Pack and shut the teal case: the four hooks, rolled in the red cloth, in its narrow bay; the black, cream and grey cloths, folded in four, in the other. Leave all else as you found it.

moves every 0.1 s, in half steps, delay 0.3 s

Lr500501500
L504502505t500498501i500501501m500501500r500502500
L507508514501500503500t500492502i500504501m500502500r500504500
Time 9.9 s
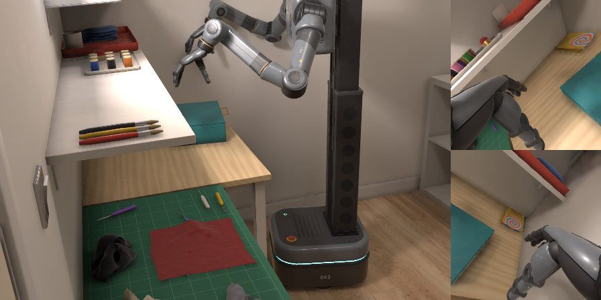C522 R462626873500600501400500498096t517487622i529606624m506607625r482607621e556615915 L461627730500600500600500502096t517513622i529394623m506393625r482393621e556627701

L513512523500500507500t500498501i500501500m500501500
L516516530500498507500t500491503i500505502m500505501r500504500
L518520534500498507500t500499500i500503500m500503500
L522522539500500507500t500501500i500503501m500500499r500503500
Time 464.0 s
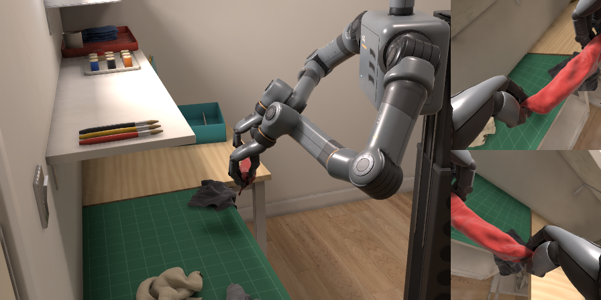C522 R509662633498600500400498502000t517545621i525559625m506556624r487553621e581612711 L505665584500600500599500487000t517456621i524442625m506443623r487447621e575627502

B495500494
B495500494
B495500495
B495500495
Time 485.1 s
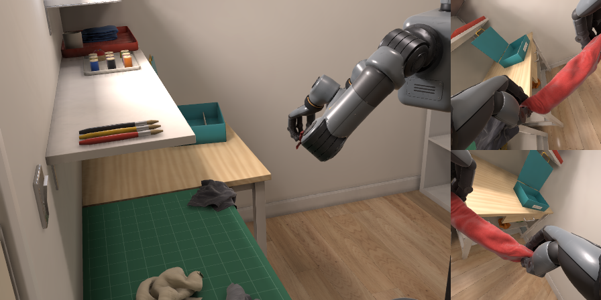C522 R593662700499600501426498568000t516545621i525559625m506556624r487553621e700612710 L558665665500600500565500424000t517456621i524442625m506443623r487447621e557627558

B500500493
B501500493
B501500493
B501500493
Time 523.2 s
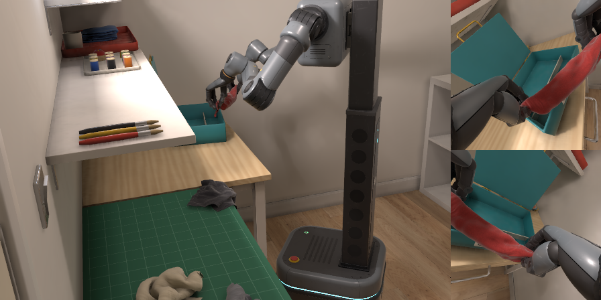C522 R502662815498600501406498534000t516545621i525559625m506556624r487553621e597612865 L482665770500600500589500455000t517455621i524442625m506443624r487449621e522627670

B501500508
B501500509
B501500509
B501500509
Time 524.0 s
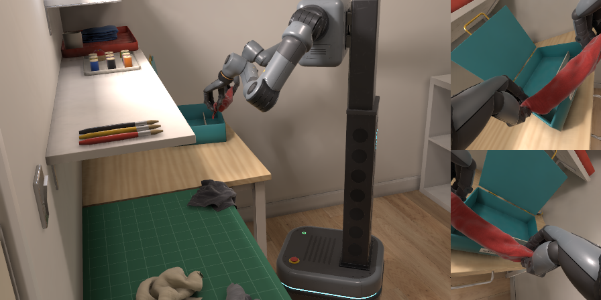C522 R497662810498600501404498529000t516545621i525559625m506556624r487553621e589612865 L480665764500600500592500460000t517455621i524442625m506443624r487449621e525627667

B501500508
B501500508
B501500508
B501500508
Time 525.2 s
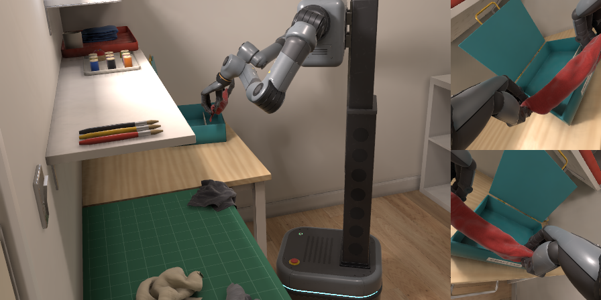C522 R491662803498600500403498522000t516545621i525559625m506556624r487553621e579612864 L478665756500600500594500467000t517455621i524442625m506443624r487449621e529627662

B501500504
B501500503
B500500503
hold
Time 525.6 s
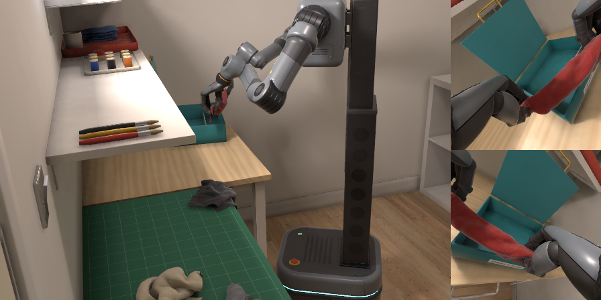C522 R490662802498600500402498521000t516545621i525559625m506556624r487553621e577612864 L477665754500600500595500468000t517455621i524442625m506443624r487449621e531627661

B500500502
hold
hold
B501500503
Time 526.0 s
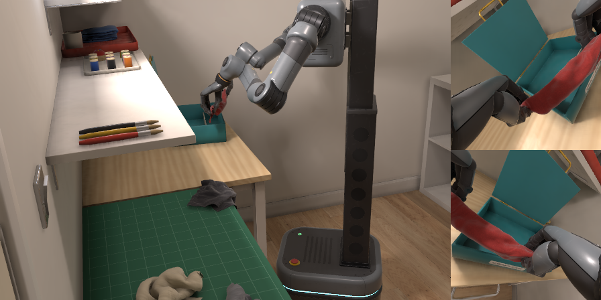C522 R489662801498600500402498520000t516545621i525559625m506556624r487553621e576612864 L477665753500600500595500469000t517455621i524442625m506443624r487449621e531627660

B501500505
hold
hold
hold
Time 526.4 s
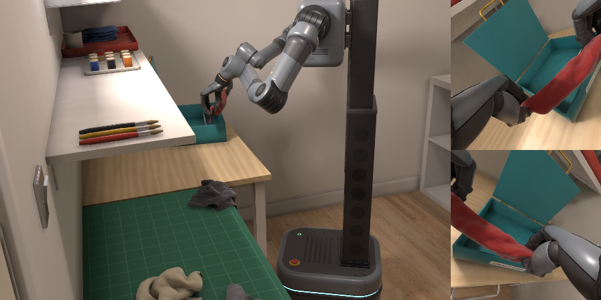C522 R489662800498600500402498520000t516545621i525559625m506556624r487553621e575612864 L477665753500600500595500469000t517455621i524442625m506443624r487449621e531627660

hold
hold
hold
R500500500 L500500500
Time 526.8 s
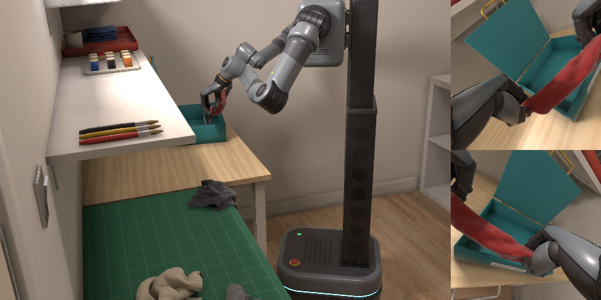C522 R489662799498600500402498519000t516545621i525559625m506556624r487553621e574612864 L477665752500600500595500470000t517455621i524442625m506443624r487449621e532627659

R497500508500498500500 L501500506500498500500
R493500514500494500500 L503500514500494500500
R488500521500492500500 L503500521500492500500
R487502527500492500500 L503500524500490500500
R484502530500490500500 L502502526500490500500
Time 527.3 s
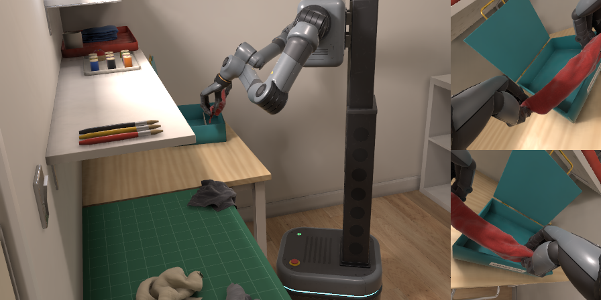C522 R488662801498600500402498518000t516545621i525559625m506556624r487553621e575612864 L477665753500600500596500471000t517455621i524442625m506443624r487449621e532627660

R484502530498488499500 L503502528500488500500
R482502531497488501500 L503502531500488500500
R481504533499488502500 L503504531500488500500
R483504532500488500500 L503504531500488500500
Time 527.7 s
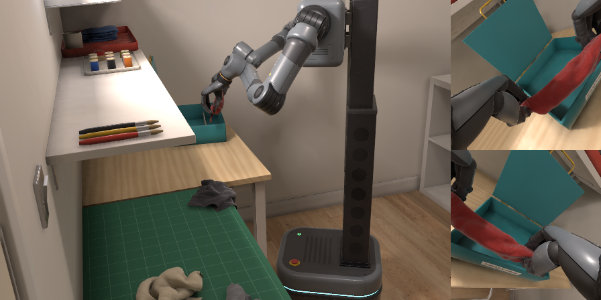C522 R485663806498600501401498511000t516545621i525559625m506556624r487553621e576608867 L477665758500600500598500478000t517455621i524442625m506443624r487449621e530630666

R484504530500488500500 L503502528500490500500
R486504529500490500500 L503504528500490500500
R486506529500490500500 L501506527500490500500
R484506530500490500500 L502506530500490500500
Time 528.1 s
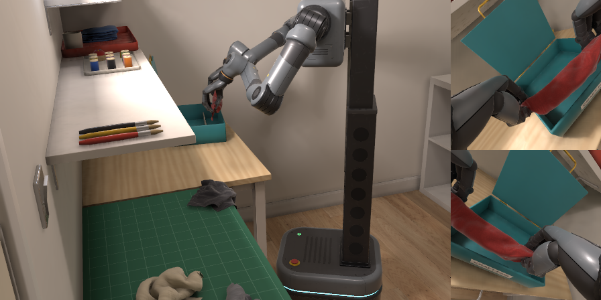C522 R481664813498600500400498501000t516545621i525559625m506556624r487553621e577604869 L478666765500600500599500487000t517455621i524442625m506443624r487449621e529633675

R484506530500490500500 L500506532500488500500
R486508532500490500500 L500508532500490500500e493500536
R486510532500490500500 L502510530499490502500e493500532
R488512525500490500500 L502510526501490503500
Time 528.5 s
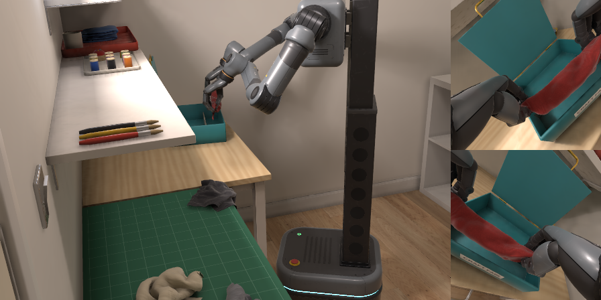C522 R477665820498600500400498493000t516545621i525559625m506556624r487553621e578600870 L478668772501600500600499495000t517455621i524442625m506443624r487449621e528634683

R488512521500492500500 L502512523502492501500
R490512515e492490502 L502512516
R492514509499498502500e493496500 L501514510500498500500
R495518504e498508496 L499518504
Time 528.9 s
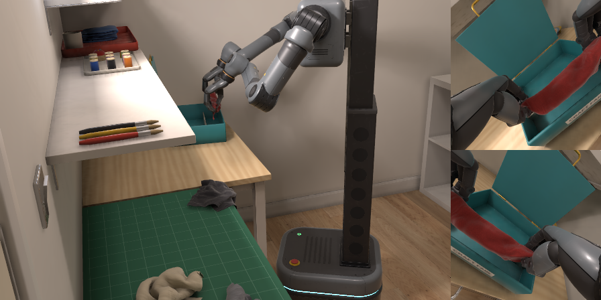C522 R474668826498600500401499486000t516545621i525559625m506556624r487553621e577598871 L478670778500600500600500503000t517455621i524442625m506443624r487449621e527635691

R497522501e497516493 L497520501
R497526501 L498526499
R498530499 L498530499
R498530499 L498530499
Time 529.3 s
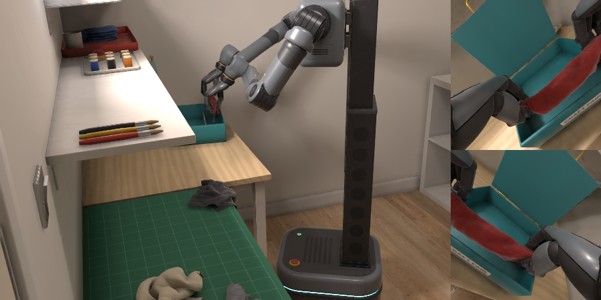C522 R472671828498600500401498484000t516545621i525559625m506556624r487553621e576598871 L478674780500600500600500505000t517455621i524442625m506443624r487449621e528635694

R498530499 L497530498
R498526499 L497526501
R498520499500498500500 L498520499
R500510500 L498510499
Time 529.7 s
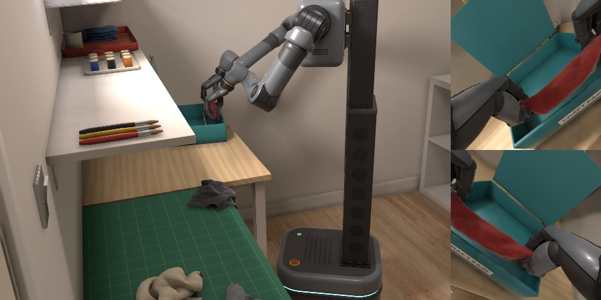C522 R472678828498600500401498484000t516545621i525559625m506556624r487553621e575602869 L478680780500600500600500505000t517455621i524442625m506443624r487449621e529636694

hold
hold
hold
hold
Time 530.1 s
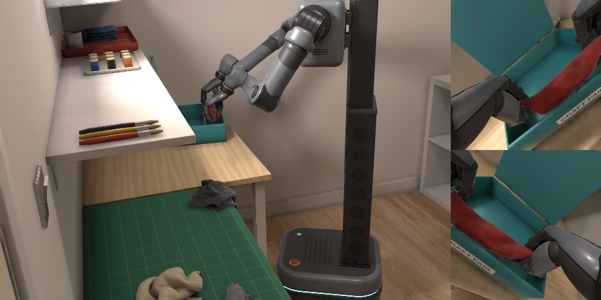C522 R471681828498600500401498483000t516545621i525559625m506556624r487553621e574604868 L477684780500600500600500505000t517455621i524442625m506443624r487449621e530637694

R500506500 L500506500
R500514500 L500514500
R499518497 L500520500
R498520499 L498520499
R500522500 L498520499
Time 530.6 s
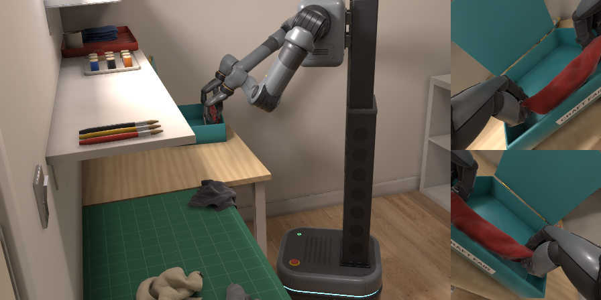C522 R471682828498600500401498483000t516545621i525559625m506556624r487553621e574605868 L477685780500600500600500505000t517455621i524442625m506443624r487449621e530637694

R500520500 L499520502
R500516500 L500518500e496498502
R498514499 L500514500
R498514499 L497512501
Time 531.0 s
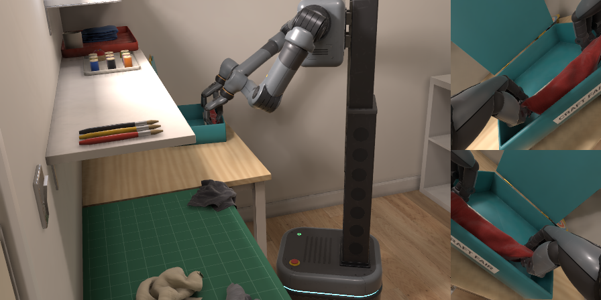C522 R471687827498600499401498483000t516545621i525559625m506556624r487553621e574607866 L477689780500600500600500505000t517455621i524442625m506443624r487449621e531637694

R498512499 L499512502
R499510497 L499510502
R499510497 L500510500
R500508500 L500508500
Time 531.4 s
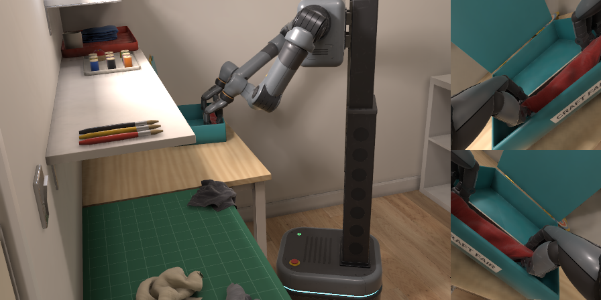C522 R471690827498600499401498483000t516545621i525559625m506556624r487553621e573610865 L476693780500600500600500505000t517455621i524442625m506443624r487449621e530637695

R503510499 L502508501
hold
R503508502
hold
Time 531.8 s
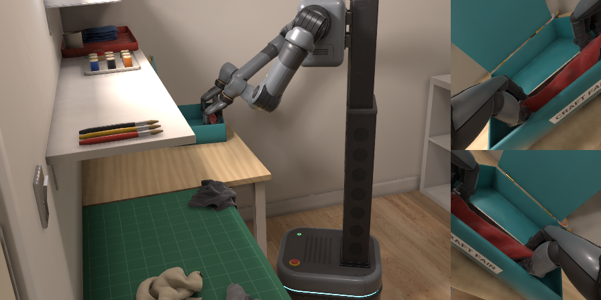C522 R470691827498600500401498483000t516545621i525559625m506556624r487553621e573611864 L476694780500600500600500505000t517455621i524442625m506444624r487449621e530637695

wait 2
R504506501
R503504502t503510496i499489496m500496498r500501500 L502504501t502488495i499513495m500504498r500498500
R503500502t502499501i500495499m500500499r500504500 L502500501t501500500i500505498m500500499r500495500
R503498502t501489503i500501500m500503501r499507500 L502498501t500509502i500500499m500497501r499493500
R502496501t501487503i500502500m500505501r499507500 L502494501t500513502i500497499m500495501r499492500
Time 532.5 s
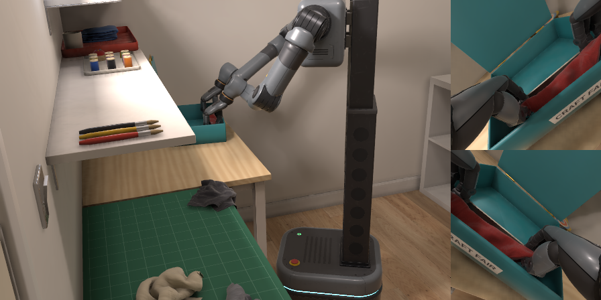C522 R470692827498600500401498483000t516545621i525559625m506556624r487553621e572611864 L476694780500600500600500505000t516455621i524442625m506444624r487448621e530637696

R503494499t501488502m500504501r500504500 L502494501t500512502i500497500m500496501r500496500
R503494499t500487501i500504500m500504500r500504500 L500496500t501513501i500495500m500495500r500495500
R500496500t500491501i500502500m500501500r500502500 L501496498m500497500
R498498499t500489500i500504500m500504500r500504500 L499496497t501510500i500496500m500494500r500495500
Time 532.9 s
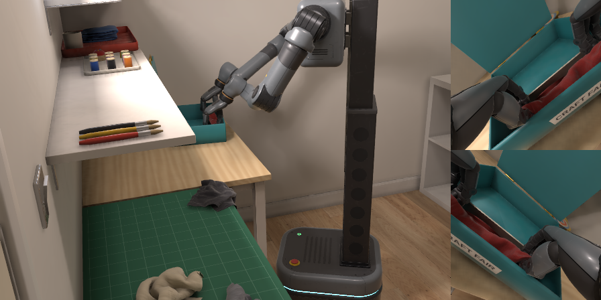C522 R470691827498600500401498483007t517537623i525560625m506560625r486560621e573610864 L476693780500600500600500505007t517464623i525441624m506440624r486441621e530637695

R498498499m500503500 Lt500508501m500494501
R500496500t500492500i500504500m500506500r500505500 L500498500t500509500i500496500m500492501r500496500
Ri500503500m500506501 L500498500t499507500m500491502
Rt499495500i500503500m500506501 Li500496501m500491502
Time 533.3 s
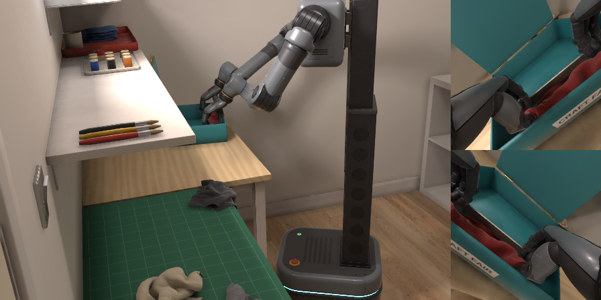C522 R470690827498600500401498483020t517526624i525563625m506562624r486563621e573610864 L476693780500600500600500505020t518473623i525436624m506438623r486436621e530637695

R500500500500500500500t499496500i500504500 Lt499504500m500492502
Rt499497500m500506501 Li500496501m500491502
R500498500m500506502 L500500500500500500500t499504501m500491503
Rt499499500m500505502r500498500 Lt499504501i500495501m500490503
R500498500t500505499i500500501m500501501r501494500 L500498500t500499500i500500501m500496502r500504500
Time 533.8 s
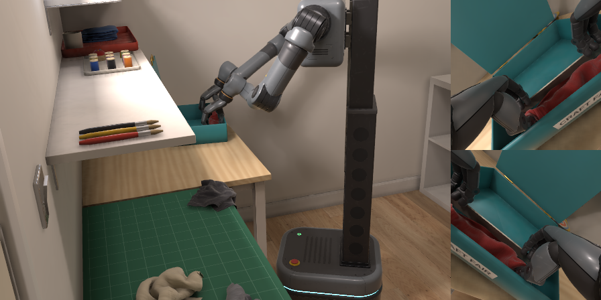C522 R470690827498600500401498484025t517524623i525565624m506565623r486567621e572610864 L475692780500600500600500505024t517476623i525435624m506436623r486433621e530637695

Rt501511498i500496499m500498499 Lt501493499i500504500m500500501r501506500
R500500500t501514497i499493498m500496499 L500498500i500504499
R500496500t500498501i500502500m500501500r500505500 L500496500t500496499i500502499r500502500
R500490500t499493502m500503501 L500492500t500502500i500497500m500499500r500496500
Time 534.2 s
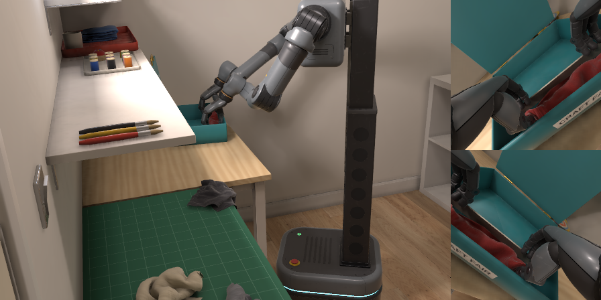C522 R470689827498600500401498484026t517525623i525567624m506567624r486565621e572610865 L476692780501600500600499505025t517475624i525434625m506434624r486433621e530637695

R500488500 L501488498t499505501i500495501m500498500r499494500
R500484500t500495501i500503501m500502501r500503500 L501484498t500505501i500495501m500497500r499494500
R502482501t500498500 L501482498i500497500
R501480503t500498500i500501500m500501500 L501480498t500502500i500498500r500498500
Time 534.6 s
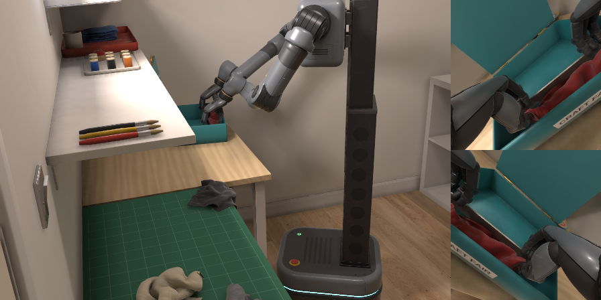C522 R470689827498600500401498483020t517530623i525566624m506566624r486566621e573609865 L476691780500600500600500505018t517470623i525436624m506434624r486437621e530637695

R502480501 L501480498
R502478501i500501500m500501500r500501500 L501480498m500499500r500499500
R502474501 L504474498t500501500
R502470504t500499500m500501500 L504470498t500501500i500499500e492494494
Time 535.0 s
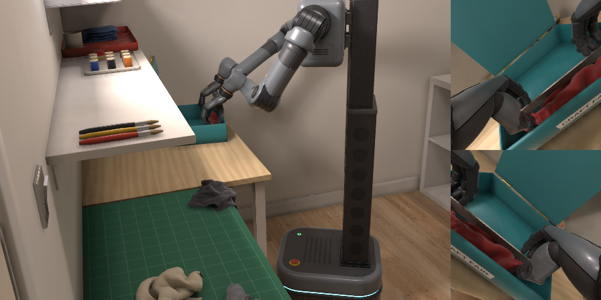C522 R470685827498600500401498483027t517525624i525569625m506568625r485569621e573607866 L476687780500600500600500505027t517474624i525432625m506431624r485431621e530637694

R504466505 L504468498
R503466502m500501500 L505466496t500501500r500499500
R503470502 L505468496
R503476502 L504476498
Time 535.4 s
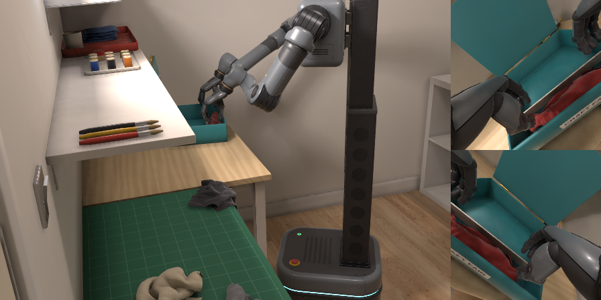C522 R470679828498600500401498483028t517524624i526569625m506569625r485570621e574604868 L476682779500600500600500505029t517475623i526431625m506431624r485430621e529636694

R502486504 L501486498
R500496500
hold
hold
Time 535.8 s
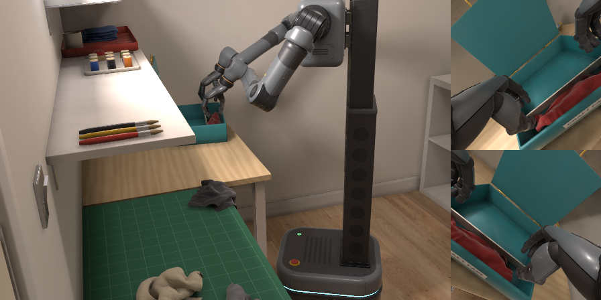C522 R471673829498600500401498483029t516524624i526570625m506570625r485570621e575600870 L478675779500600500600500505030t517476623i526430625m506430624r485430621e528635693

R502500501 B500500502
L502500501 B497500508
B492500522
R501498498 L501500498 B486500537
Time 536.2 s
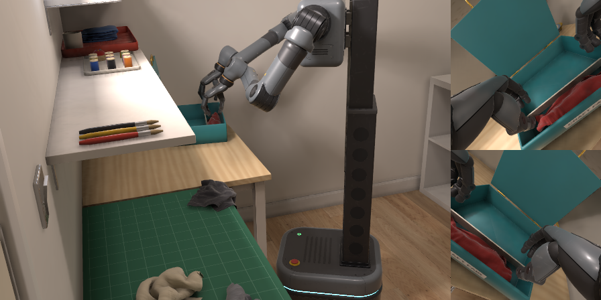C522 R471672829498600500401498483029t516524624i526570625m506570625r485570621e575599870 L477674779500600500600500505030t517476623i526430625m506430624r485430621e528635693

R502496494 B480499551
L502498494 B476499561
B474498568
R501500498 B472498571
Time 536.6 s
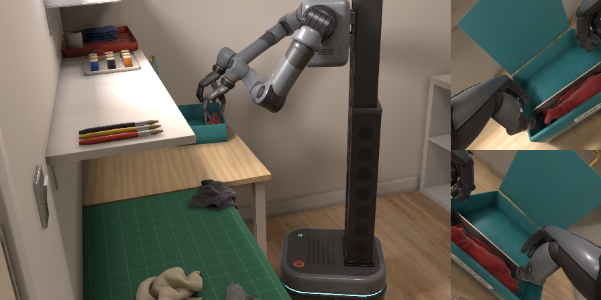C522 R469672818498600499403498476029t516524624i526570625m506570625r485570621e571599868 L479675769500600500599500512030t517476623i526430625m506430624r485430621e534635688

B472498571
B473498567
B476498561
B479499551
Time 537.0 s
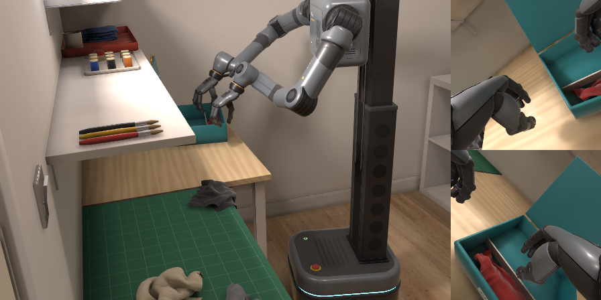C522 R469672787498600499410498456029t516524624i526570625m506570625r485570621e558600858 L489675741500600500594500533030t517476623i526430625m506430624r485430621e559635675

R499500502e496494499 B484499539
R497502505 B489499526
L498500503 B495500512
R497502505
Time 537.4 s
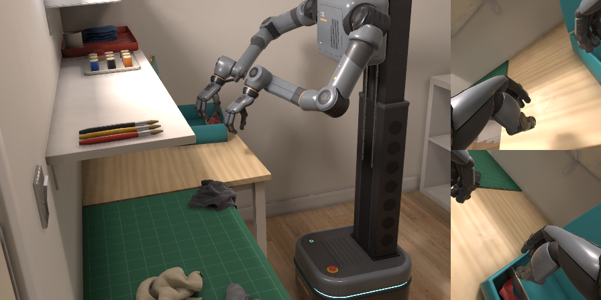C522 R474672761498600499420498441029t516524624i526570625m506570625r485570621e548600847 L502674720500600500587500549030t517476623i526430625m506430624r485430621e584635667

hold
R500500500
hold
hold
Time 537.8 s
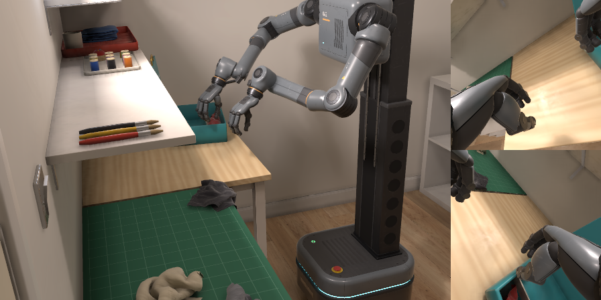C522 R475672758498600499422498438029t516524624i526570625m506570625r485570621e546599844 L505674716500600500585500552030t517476623i526430625m506430624r485430621e591636666

hold
hold
R500500493t500499500i500501500m500501500r500501500 L494500487500504500500t500501500i500499500m500499500
R503498485500502500500t500498500i500502500r500502500 L490500472500508500500t500502500m500498500r500499500
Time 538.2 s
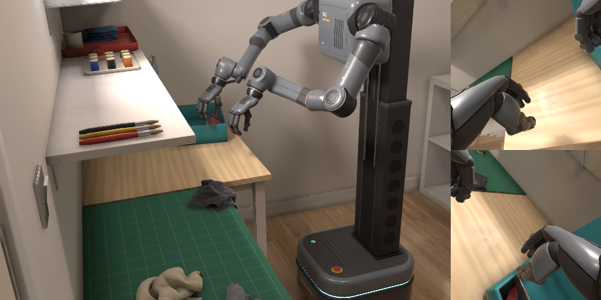C522 R476672758498600499422498438029t516524624i526570625m506570625r485570621e546599844 L505674717500600500585500552030t517476623i526430625m506430624r485430621e590636666

R504496476m500501500 L487502458500510500500i500499500
R506496470500502500500m500501500r500502500 L484502448500512500500i500498500m500498500r500498500
R506498466i500501500m500501500 L480502441500514500500t500501500
R507498464500502500500t500499500i500501500m500502500 L477502434500516500500t500501500
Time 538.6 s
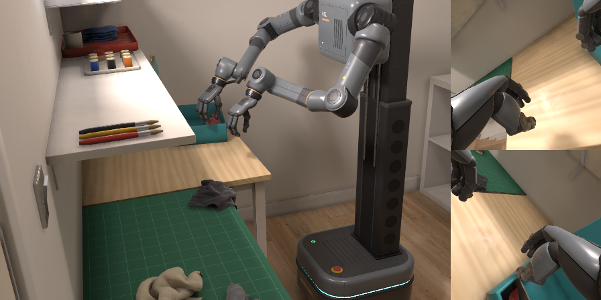C522 R476672756499600499421498439032t516523624i526571625m506571625r485571621e546599843 L503674713500600500587500549032t517477623i526429625m506429625r485429621e591635663

R507498461501504498500i500501500 L474502427500518500500e512476446
R509496458500504500500t500498500i500501500r500501500 L475502423500520500500t500502500i500499500m500499500r500499500e512472446
R508494455502504501500i500501500 L471500418502522501500e513470451
R510494453500504500500i500502500m500501500r500502500 L470502415502522501500t500502500i500499500m500498500r500498500e511468455
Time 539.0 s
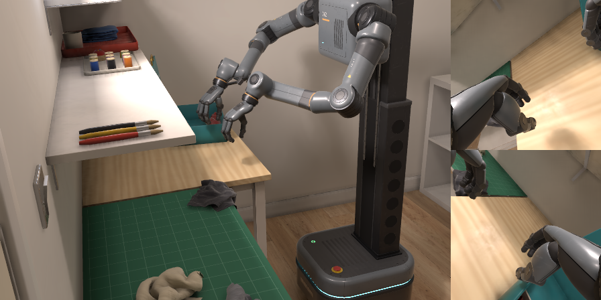C522 R477671748499600499420499440034t516522624i526572625m506572625r485573621e544603839 L499675699500600500592500538035t517478623i526428625m506428625r485427621e594632654

R508496452500504500500 L470502412500522500500i500499500r500499500
R508498452500504500500t500498500m500502500 L470502412500522500500i500498500r500499500
R508496452500504500500m500501500 L470502412500522500500t500501500i500499500r500499500
R510496453501504498500i500501500m500501500r500501500 L470502412499522502500t500502500i500499500m500499500
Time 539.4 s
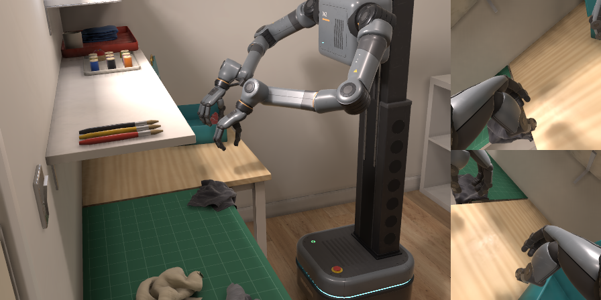C522 R479670738499600499418499443037t516520623i526574625m506574625r485574621e541607833 L492675680501600500597499523038t517480623i526427625m506426625r485426621e596625643

R510496453501504498500m500501500 L470502415501520503500r500499500
R508496455500504500500t501499500i500502500r500502500 L472502419500520500500i500499500m500498500r500499500
R508496460i500501500m500501500 L475502426500518500500i500499500m500499500r500499500
R506496463502502501500t500498500i500501500m500501500 L476500431500516500500t500501500i500498500m500499500r500498500
